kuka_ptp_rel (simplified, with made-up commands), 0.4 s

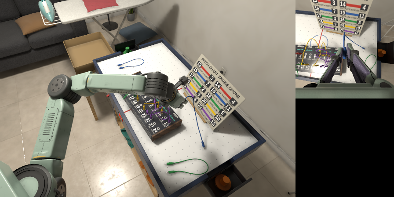R joints -45 104 69 107 100 84 -51, 803 -106 1040, 59 -11 -80, -22 -98 -3, 11. Torso joints 615. Base. Camera 348 -314 1660, 47 41 -78, 66 -75 0

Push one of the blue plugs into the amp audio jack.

PTP_REL {A1 -9.74, A2 -8.64, A3 7.66, A4 6.82, A5 16.09, A6 -13.75, A7 -1.36}
GRIP(7.6)
SET_torso({t1 -1.0})
